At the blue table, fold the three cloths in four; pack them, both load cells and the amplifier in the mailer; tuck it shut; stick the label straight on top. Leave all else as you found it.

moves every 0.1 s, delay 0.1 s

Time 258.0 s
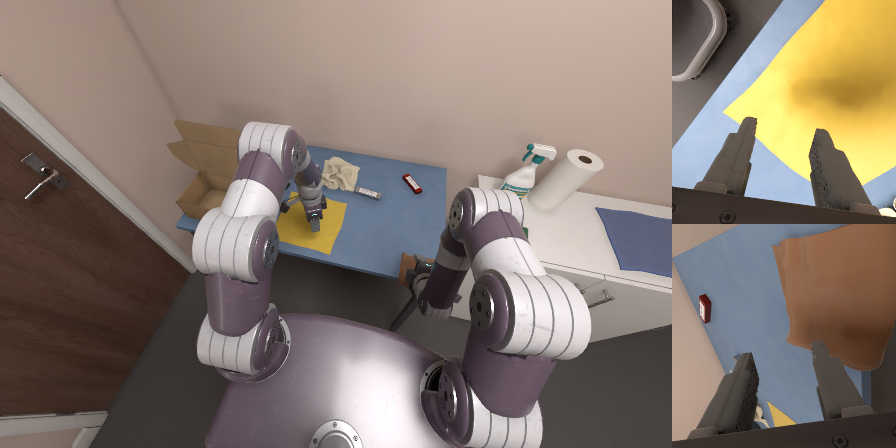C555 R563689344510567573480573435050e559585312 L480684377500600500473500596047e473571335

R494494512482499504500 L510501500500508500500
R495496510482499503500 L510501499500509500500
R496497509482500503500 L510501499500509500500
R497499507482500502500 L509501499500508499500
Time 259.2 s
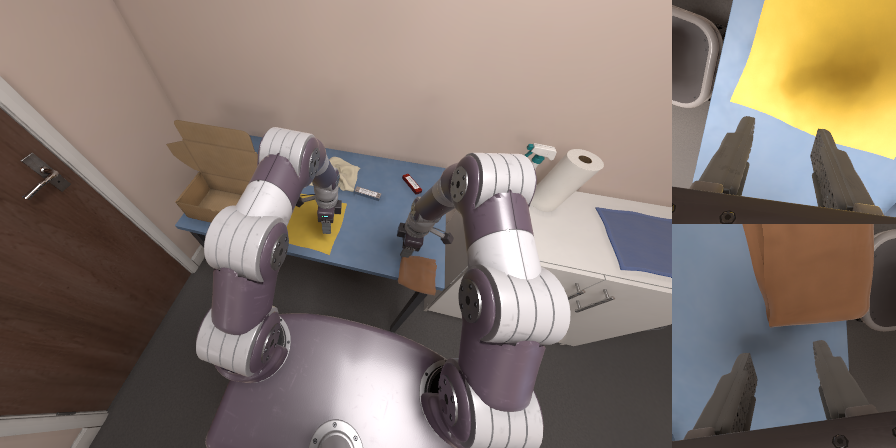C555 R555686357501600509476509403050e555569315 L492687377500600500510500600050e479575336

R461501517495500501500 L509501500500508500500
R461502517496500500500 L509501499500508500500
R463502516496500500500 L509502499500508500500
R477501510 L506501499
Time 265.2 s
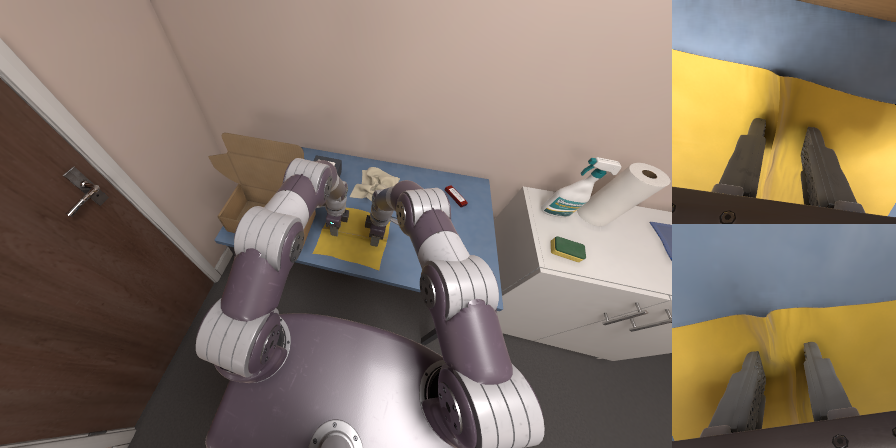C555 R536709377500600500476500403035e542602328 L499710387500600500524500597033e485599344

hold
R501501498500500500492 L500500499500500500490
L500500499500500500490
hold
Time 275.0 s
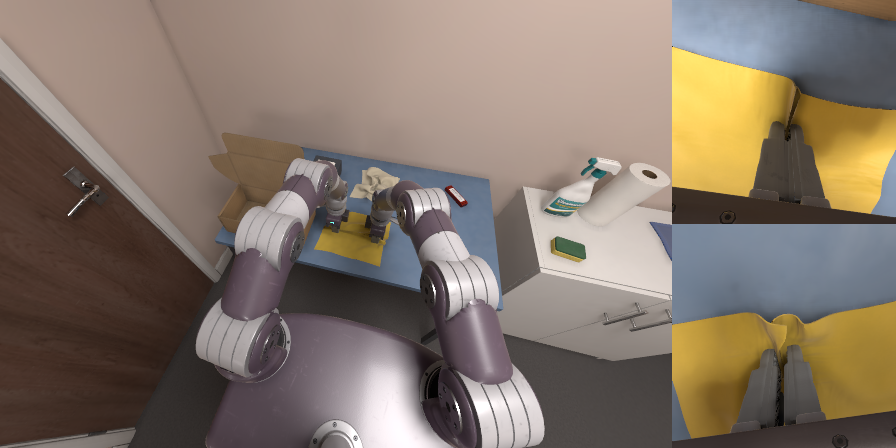C555 R536709377500600500476500403008e542602328 L499710387500600500524500597003e485599344

R508467498500500500495 L507467496
R510468496 L510469495500500500500
R512470496 L512470495
R514471496500500500500 L514471496
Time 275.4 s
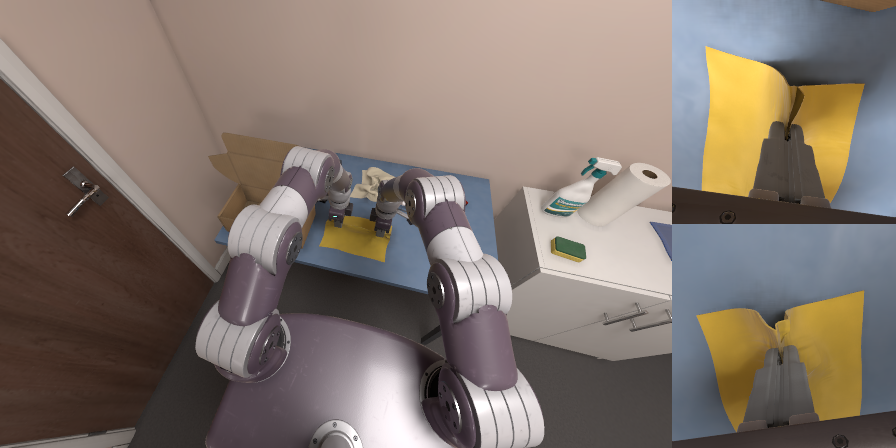C555 R540696376500600500476500403003e544592326 L502697385500600500524500597003e486589341

R516473496 L516472496500500500500
R518474496501500500500 L518473497501500499500
R522477497503500500500 L522477497503500498500
R525480498505500500500 L525480498504500498500
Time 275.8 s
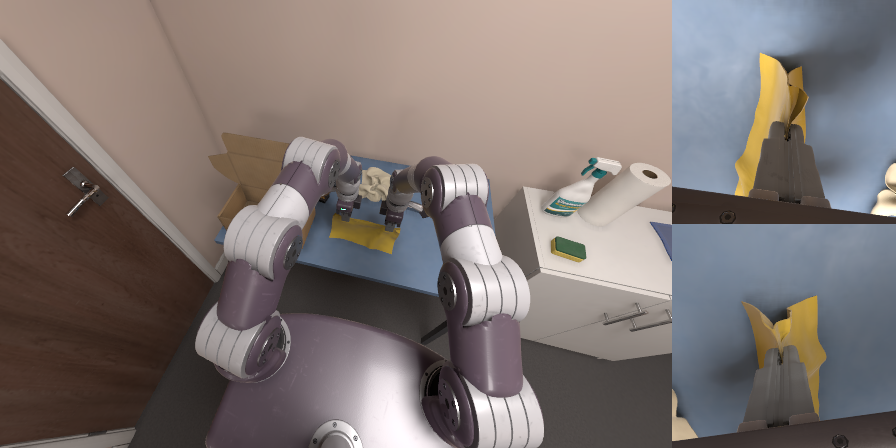C555 R545686375500600501476501403003e548582323 L508687384500600501524499597003e488581337

R527482498505500500500 L527481499505500497500
R526483499506500499500 L526482500505500497500
R521487503509500499500 L521487502508500495500
R515492506512500499500 L514492506511500494500
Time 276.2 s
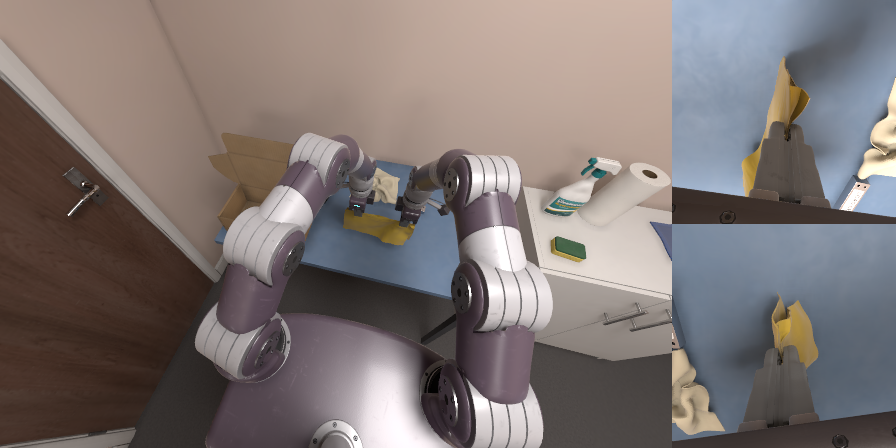C555 R557678375500599510476510403003e554574319 L519679385504600509524490597003e492576333

R510496508514500498500 L509496509513501493500
R506499509515500498500 L506499510513501493500
R503499506510500499500 L503500506509500495500
R501499502
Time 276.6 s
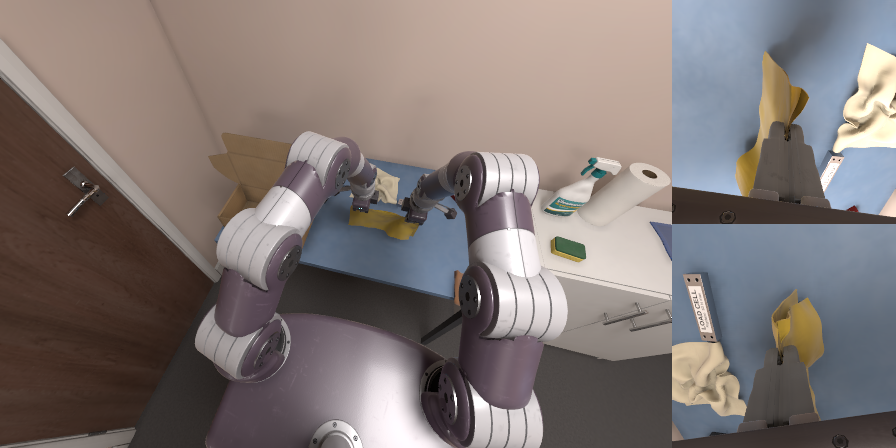C555 R561677379502596529476529407003e557570316 L523678388513596526523472593003e492573330

L500499500501500499500
L499499499
hold
hold
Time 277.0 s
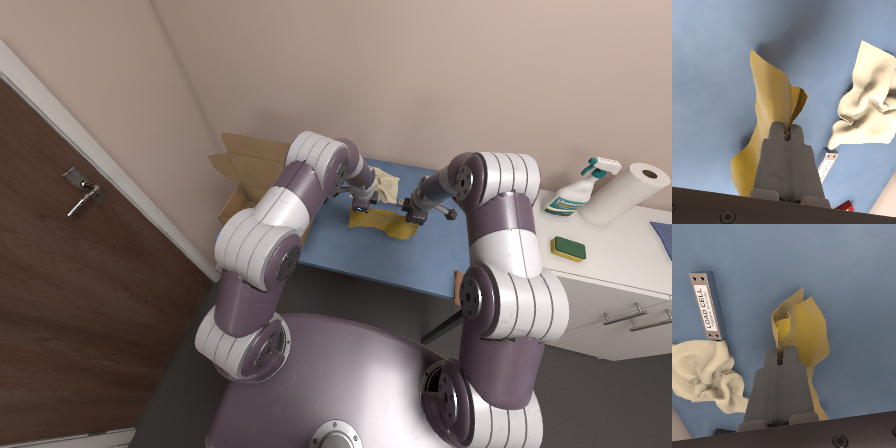C555 R561677379502595530476530408003e557570315 L523678389515595527522470593003e492573330

hold
L499499499
R499499499
hold
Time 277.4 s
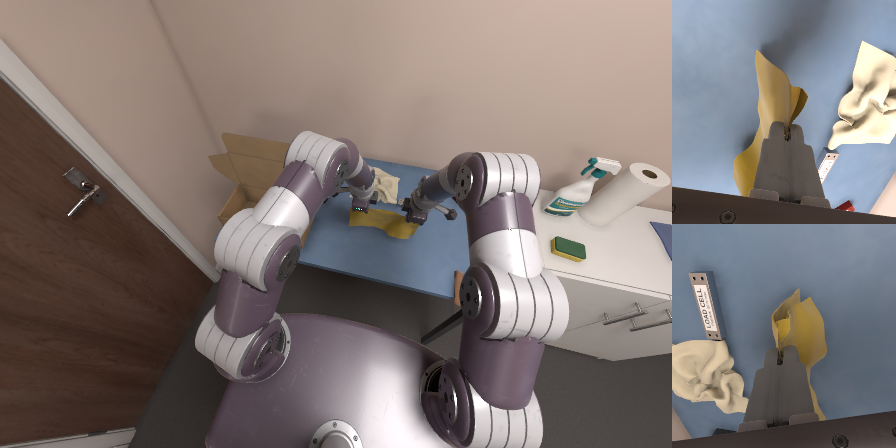C555 R561677379502595530476530408003e557570316 L523678388515595527522470593003e492573330

L499499499
hold
hold
hold
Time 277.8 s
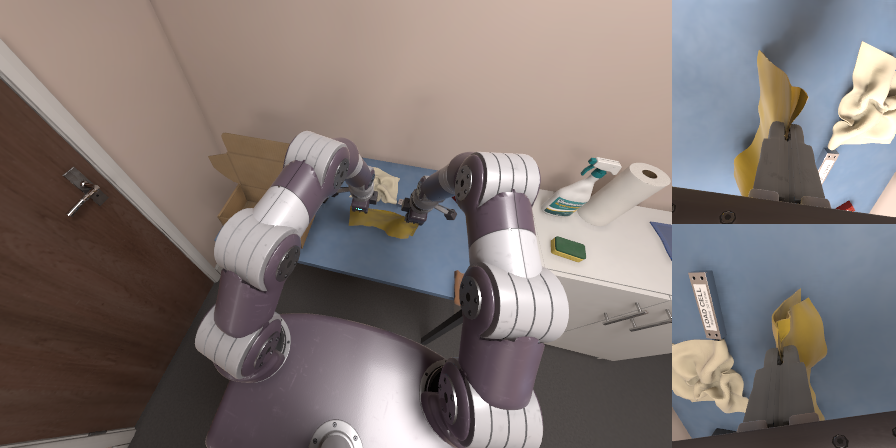C555 R561677379502595530476530408003e557570316 L523678388515595527522470593003e492573330

hold
hold
hold
Re500501500 Le502498504
hold
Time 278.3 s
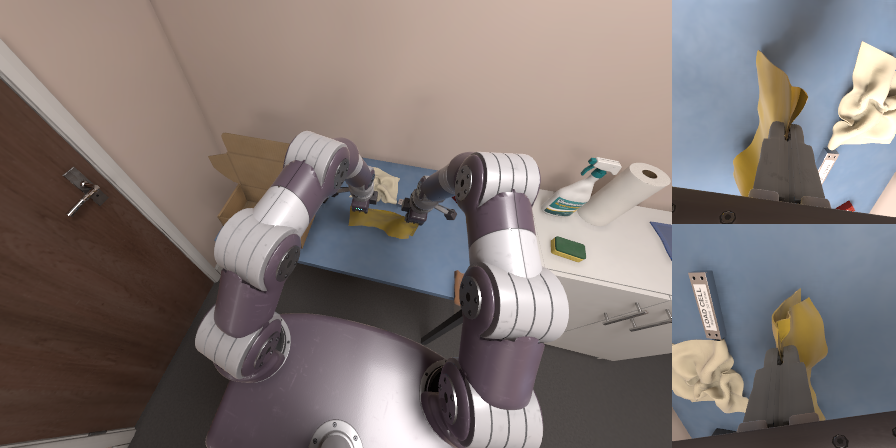C555 R561677379502595530476530408003e557570316 L523678388515595527522470593003e492573330

hold
hold
hold
hold
R502499504507500499500 L502500504506500497500
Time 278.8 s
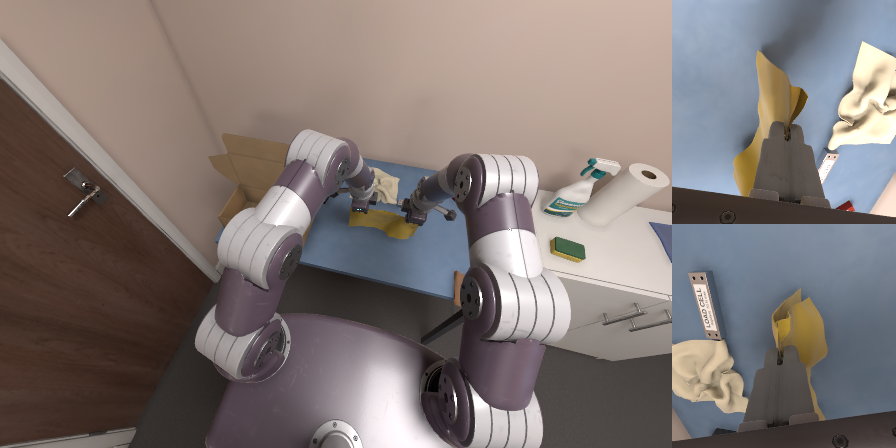C555 R561678379502595530476530408003e557571315 L523678388515595527522470593003e492573330

R504500509514500499500 L505500509512500493500
R505501511517501498500 L506501511515500492500
R506503511516501498500 L503502512515500493500
R505505512516500498500 L503504513515500493500
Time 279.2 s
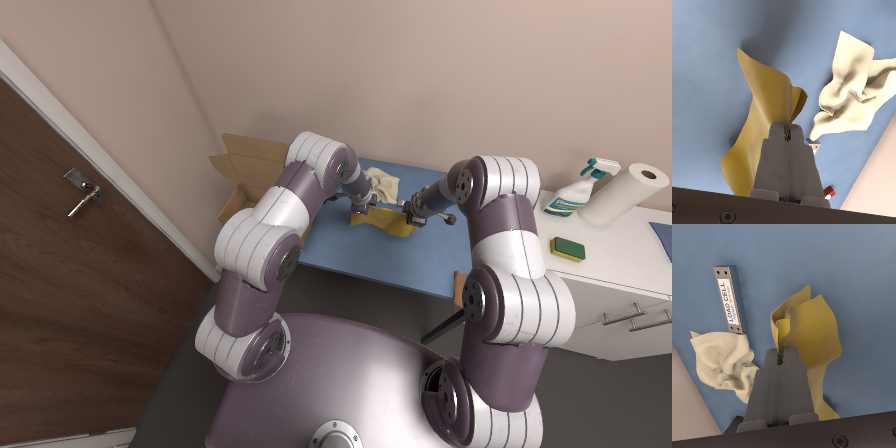C555 R563678383504588547476546415003e557571315 L525679392522588541519454587003e492573330

R504506514517500498500 L503506514515499493500
R503507514517500498500 L503507515515499493500
R503507513517500498500 L503507514515500493500
R501508502514500499500 L500509501513500494500
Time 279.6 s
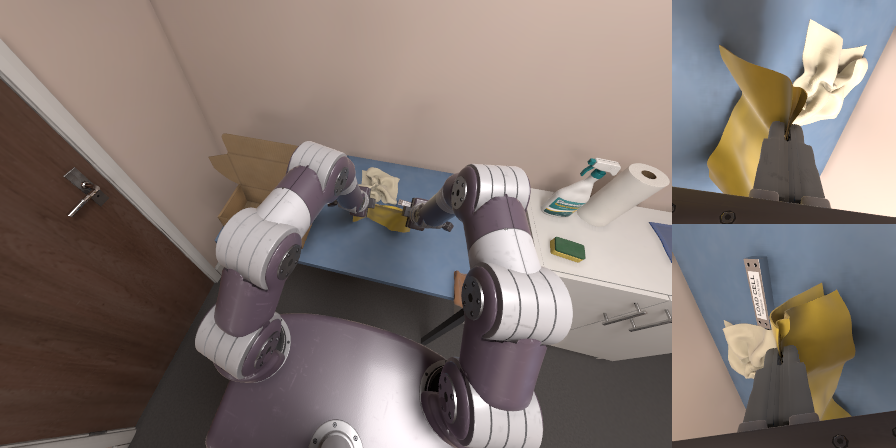C555 R564681389506575566478565427003e558576317 L526682399530575558514436576003e492579331

R497510486510500500500 L496510485509500495500
R494511475507500500500 L494511474505500496500
R493511471505500500500 L493511471504500496500
R493511471505500500500 L492511472504501496500
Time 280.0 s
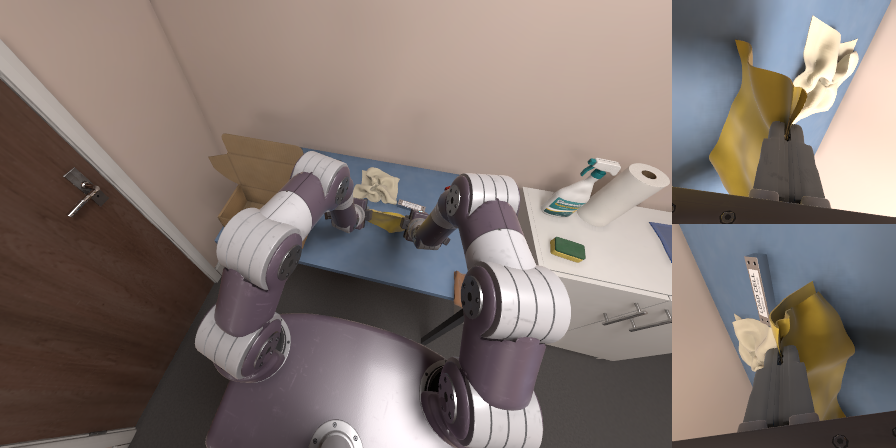C555 R564685385506566575478574436003e558582317 L525686394534567566509428568003e492584330

R493512472505500501500 L492512472504501497500
R493513472504499501500 L493513472503501497500
R493513472504499501500 L493514473503500497500
R493513472504500500500 L493514473502500497500
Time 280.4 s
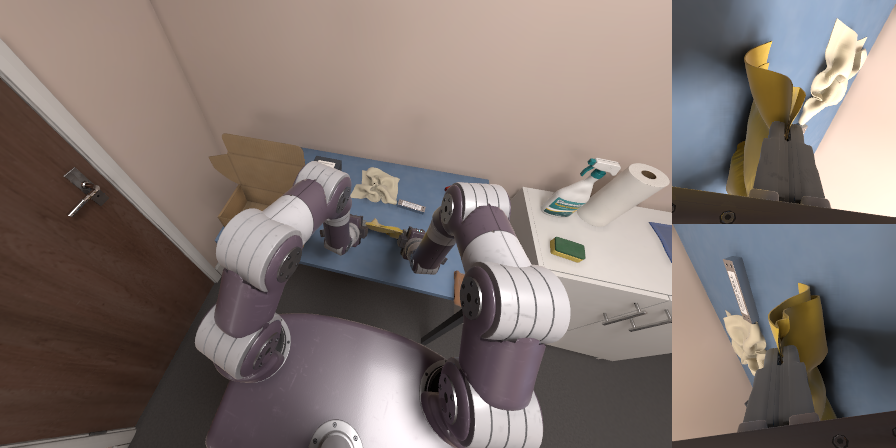C555 R560691372505561579478578441003e557587317 L522692381539561569506423564003e493588329

R493514472503500500500 L492514472502501497500
R493514472503499501500 L492514472502501497500
R493513473504499501500 L492514472502501497500
R493514473504499501500 L493514473503501497500
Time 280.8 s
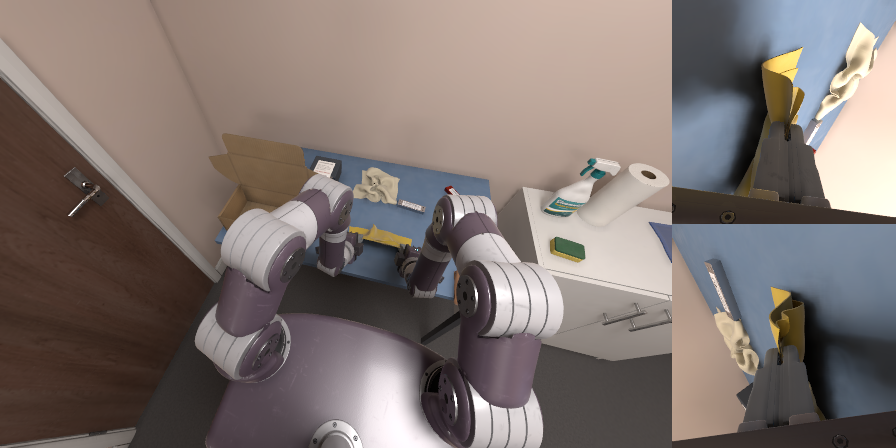C555 R558697361503557582477580445003e556594317 L519698370542557571503421562003e494595328

R493514473505500501500 L493514473503501496500
R494514472505500502500 L493514473503501495500
R494513473505499501500 L493513474503501495500
R496509481 L495509482503501497500
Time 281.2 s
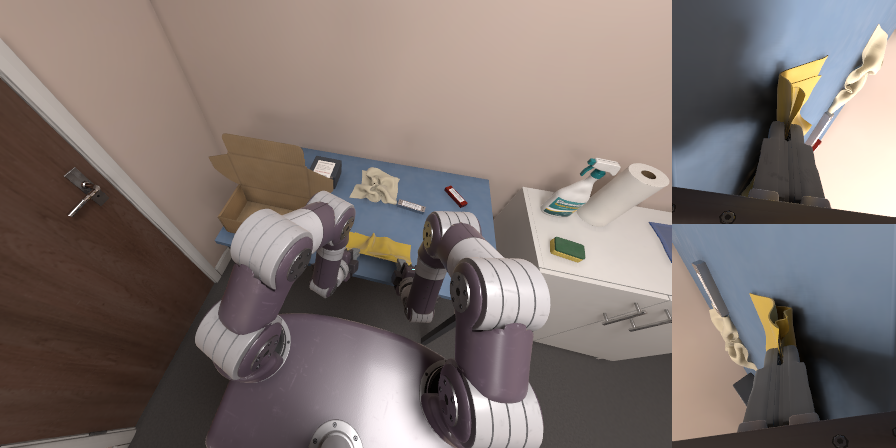C555 R555703350502552586476583450003e554605316 L517704359546552572500419559003e496604326

R498504491502500500500 L497504492
Le514507519
Le514505519
hold
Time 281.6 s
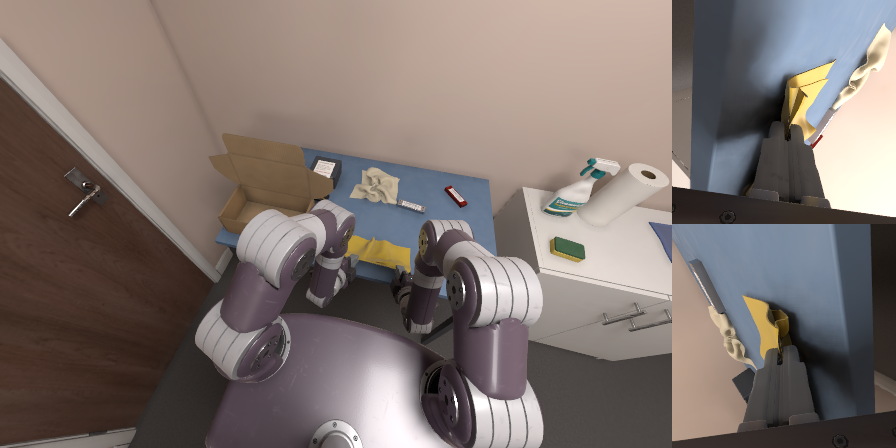C555 R554705346501549587476585452003e553611315 L516706356548550573499418557003e496610325

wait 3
Le496498494
Le494497491
R501499499499501498500 L499499499501498503500
R501500499498502496500 L499500499502496506500
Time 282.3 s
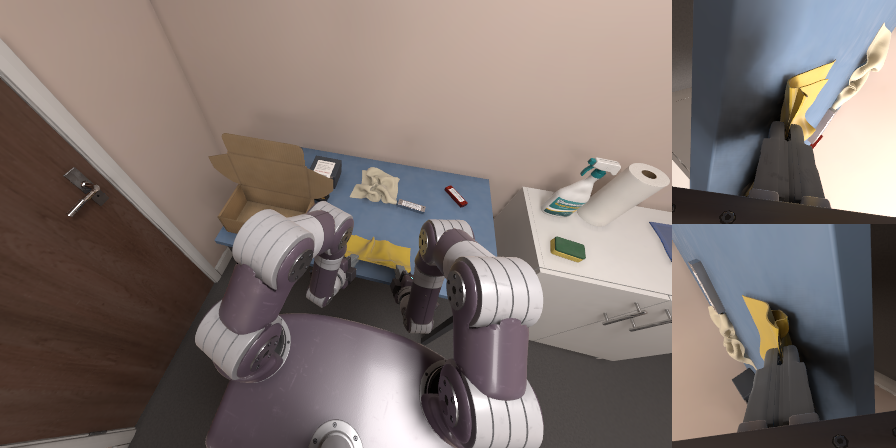C555 R554705346501549587476585452003e553610315 L516705356548550573499418557003e495609322

R501500498498503495500 L499500499502495508500
R501499498499504494500 L499500498502495508500
R500499497499504494500 L498500498503495508500
R500500497498504494500 L498500498503495508500
